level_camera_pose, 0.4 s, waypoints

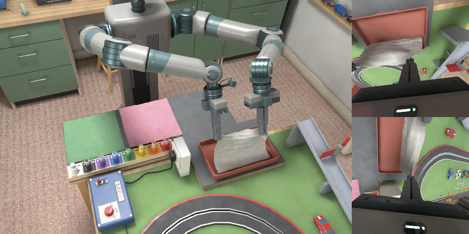R 173 942 740, 14 90 -41, 30 -44 -85, 2. L 358 953 777, 14 90 -41, 94 0 33, 3. Camera 1130, 1 75 66, 100 -1 0
R543736435514590459530456415002 L590738444514590459594500533003

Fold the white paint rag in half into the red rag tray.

R541741441513591461530458414000 L587744450514591461594500533000
